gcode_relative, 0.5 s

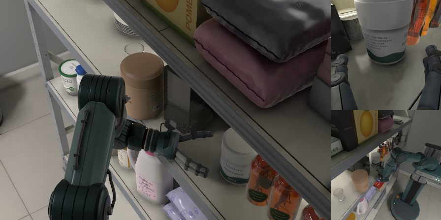R 246 -465 56, -67 -73 -14, -73 68 0, 106, tips 0 -63 122, 10 62 123, -10 62 123. Camera -379 59 1034, 59 -38 -71, -55 -84 0

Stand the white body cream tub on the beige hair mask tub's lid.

G91 G1 X-18.7 Y-21.0 Z-8.1
